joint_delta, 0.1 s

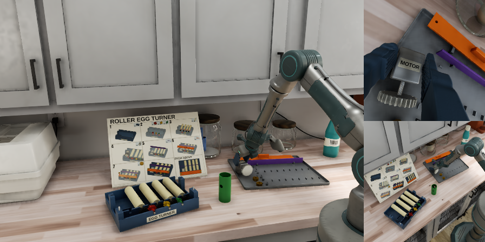R joints 8 48 103 -133 17 -50, 719 -153 71, 59 -30 -75, -22 -95 21, 42. Torso joints 416. Base. Camera -284 816 648, 83 -50 -26, -52 -85 -2

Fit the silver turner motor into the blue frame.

R500494501510496489491 B500500500
